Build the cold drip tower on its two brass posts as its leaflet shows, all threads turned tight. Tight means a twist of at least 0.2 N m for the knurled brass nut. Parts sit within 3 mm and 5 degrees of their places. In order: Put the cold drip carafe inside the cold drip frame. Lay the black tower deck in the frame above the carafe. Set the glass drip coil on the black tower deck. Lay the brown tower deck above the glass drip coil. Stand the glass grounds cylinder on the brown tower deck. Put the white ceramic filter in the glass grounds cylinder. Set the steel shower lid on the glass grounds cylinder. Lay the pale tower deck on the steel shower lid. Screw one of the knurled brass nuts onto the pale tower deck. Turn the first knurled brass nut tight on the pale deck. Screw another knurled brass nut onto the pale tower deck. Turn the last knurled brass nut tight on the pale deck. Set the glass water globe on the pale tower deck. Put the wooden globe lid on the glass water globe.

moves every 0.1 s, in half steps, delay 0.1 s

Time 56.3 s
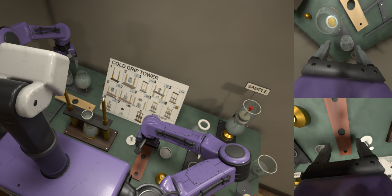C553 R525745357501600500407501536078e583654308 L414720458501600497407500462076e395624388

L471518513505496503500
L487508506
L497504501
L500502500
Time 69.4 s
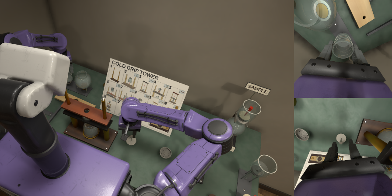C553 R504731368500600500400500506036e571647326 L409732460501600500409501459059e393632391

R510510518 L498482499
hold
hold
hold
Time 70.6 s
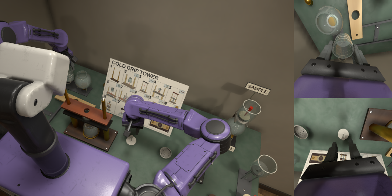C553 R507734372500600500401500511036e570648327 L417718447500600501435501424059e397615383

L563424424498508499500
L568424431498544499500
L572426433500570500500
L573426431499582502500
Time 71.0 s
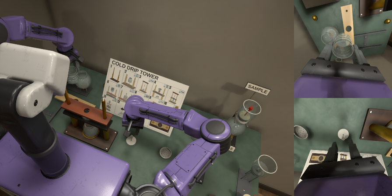C553 R507734372500600500401500511036e570648327 L428704434500600501429501429059e401602372

L571430423499574502500e481466454
L566436411498558499500e481466449
L559446391498534499500e486462436
L552454373
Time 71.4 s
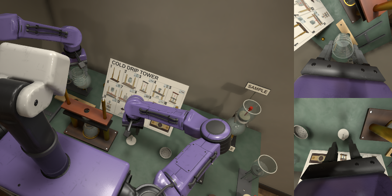C553 R507734372500600500401500511036e570648327 L441692420500600501407500464059e398595363

L547458361498500499500
L544462359497492501500e464476439
L540472368497488501500e432500481
L534482388497490501500e426516512
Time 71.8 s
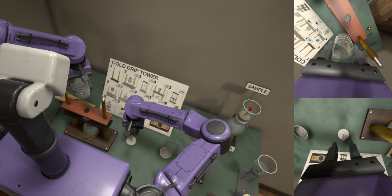C553 R507734372500600500401500511036e570648327 L450685395500600501407500464059e397587348

L523498421498492499500e449518523
L514510448e471516525
L510518471e487514527
L505516487e491512523
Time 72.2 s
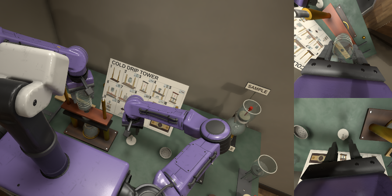C553 R507734372500600500401500511036e570648327 L454685382500600500408500460059e387590350

L502512497e492512521
Le491510516
hold
hold
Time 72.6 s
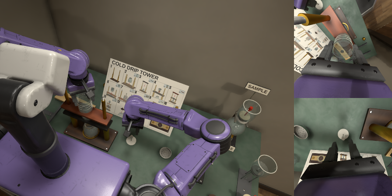C553 R507734372500600500401500511036e570648327 L454687381500600500408500460059e385592354

hold
hold
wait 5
L500500500
L500504500e496506511
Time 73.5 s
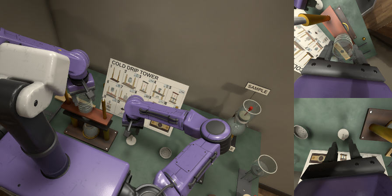C553 R507734372500600500401500511036e570648327 L454687381500600500408500460059e385592355

L500506500500498500500e494510518
L501510503e492514521
L501510503e493514519
L500512500e493514519
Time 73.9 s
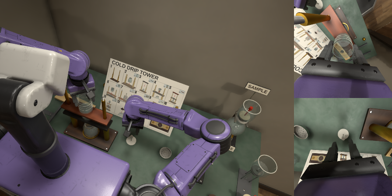C553 R507734372500600500401500511036e570648327 L454688381500600500409500459059e384594357

L500510500e493512519
L500512500e494512518
L500510500e496510514
L501512498e498508511
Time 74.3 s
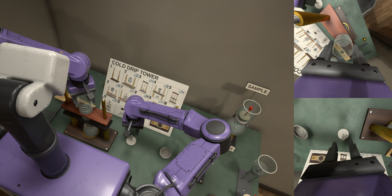C553 R507734372500600500401500511036e570648327 L454691381500600500409500459059e383596360

L500510500
L500512500
L498510499
L498508499
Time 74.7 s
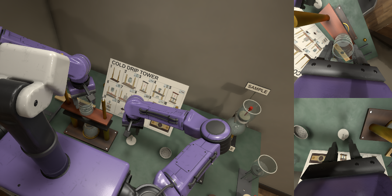C553 R507734372500600500401500511036e570648327 L455693381500600500409500459059e383597362

L500504500
hold
hold
L500500500
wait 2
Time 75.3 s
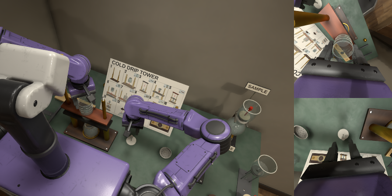C553 R507734372500600500401500511036e570648327 L455693381500600500409500459059e383597362

hold
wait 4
R500508500 L500500500500500500517
R500520500499502502500
R499542502 L500496500
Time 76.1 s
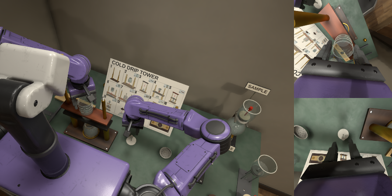C553 R507735372500600500401500511036e570648327 L455693381500600500409500459076e383597362

R499560502 L500492500
R499566502e494542510 L500476500500504500500
R498558499 L500462504499510502500e480508502
R498538499 L501454514500524500500e471524518
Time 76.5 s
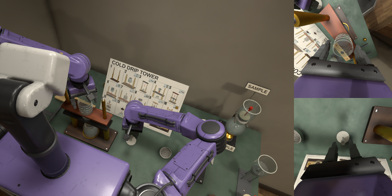C553 R507745373500600499401500511036e569653329 L454691381500600500408500461076e383597362

R498518499 L503458527500540500500e472532528
L504474540498560499500e482536538
R500502500500500500470 L505488551497578501500e493540544
L506500557497588501500e498546550
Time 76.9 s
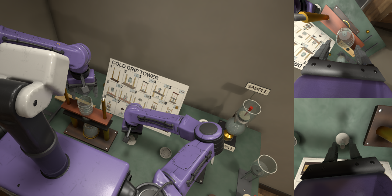C553 R506749373500600500401500511036e568657329 L455684386500600499401500487076e378602365

L506504561497594501500e501550549
L502514559497594501500e500552547
L496526558497596501500e500554544
L484546555499594502500e496558542
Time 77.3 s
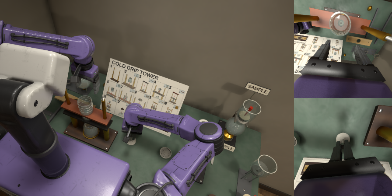C553 R506749373500600499401500511013e568657329 L455685397499600497410500545076e378610374

R500500500 L475564555498594503500e490564541
R500494500 L467582552498594503500e485570538
R500488500 L463596550498592503500e482574534
R500472500 L463610548500588500500e481578528
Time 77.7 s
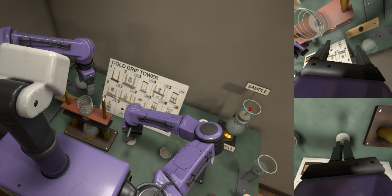C553 R506748373500600500401500511013e568657329 L451697407495600497451500587076e376622382

R500460500 L465622544501584498500e477582524
R500454500 L466634543502578497500e477584519
R500458500 L470640540501574494500e484584516
R500472500 L471640538502568492500e488578512
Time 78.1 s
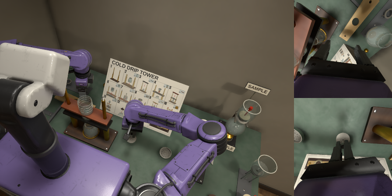C553 R506741373500600500401500511013e569653328 L444719415495600499501501600076e373637387

R500486500500500500500 L474630533501564491500e495568509
L480604526501550494500e499554506
L484574519500536496500e496544502
L493542512502520497500e497524501
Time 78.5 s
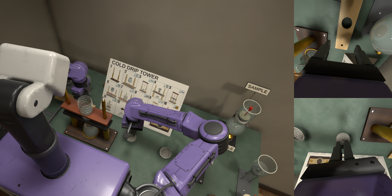C553 R506739373500600500401500511013e570652328 L440742421498600500537501593076e372649389

L497520505501510498500
L500506500501504498500
hold
hold
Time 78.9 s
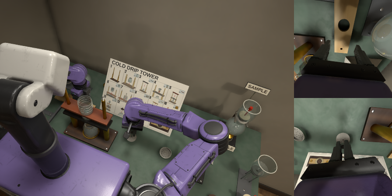C553 R506739373500600500401500511013e570651328 L439746422500600500544500590076e372653389

hold
R494494494
R488486486500502500500
R473470468
R458452450500504500500
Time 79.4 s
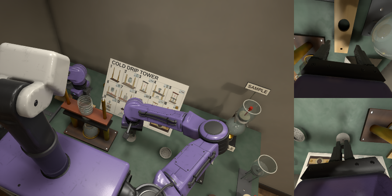C553 R506738372500600500401500512013e570651328 L439746422500600500544500590076e372653389

R438434431500504500500e489450503 L500500500
R426420421500504500500e479442508
R417408428e466436515
R412400444e454426519
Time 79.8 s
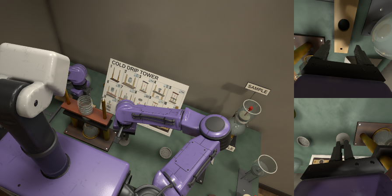C553 R496727361500600501401500514013e568642328 L439746422500600500544500590076e372653389

R411392471e439428525
R408386495497498501500e432430525
R406382514497496501500e423436524
R405380528499494502500e419440520
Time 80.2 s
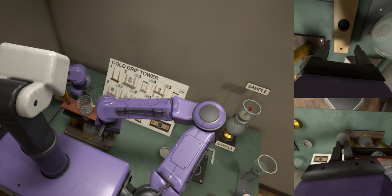C553 R480708354500600500401500514013e558629332 L439745422500600500544500590076e372652389

R405378535e416444516
R408380541e414448512
R418388549e415458510
R431402562e419470511
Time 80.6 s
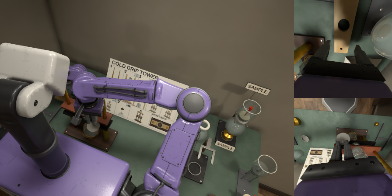C553 R464687359500600500401500512013e543618335 L439746422500600500544500590076e372653389

R456426579e434490514
R479452592e448504518
R499482585e467518520
R508504570e482522519
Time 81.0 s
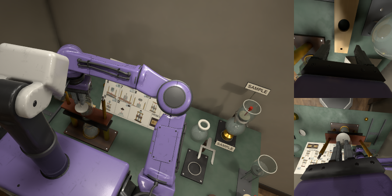C553 R454672372500600499401500512013e530615337 L439746422500600500544500590076e372653389

R509516545
R505516524
R502512508
hold
